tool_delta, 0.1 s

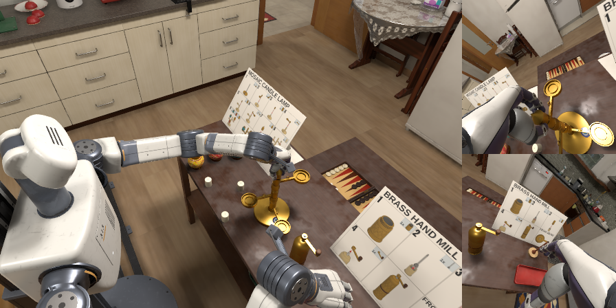R 188 733 258, 0 100 0, 98 0 21, 96, tips 15 -12 123, 21 106 124, 4 106 125, -13 107 122, -28 104 102. L 157 809 683, 1 100 0, -68 0 -74, 19, tips 15 -29 124, 24 -63 125, 6 -64 125, -10 -40 65, -21 -39 58. Base. Camera 1044, 0 72 69, 100 0 0

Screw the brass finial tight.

R500500500 L500499501500500520484t501482495i499508497m500509497r500500497l501500497 B500500500
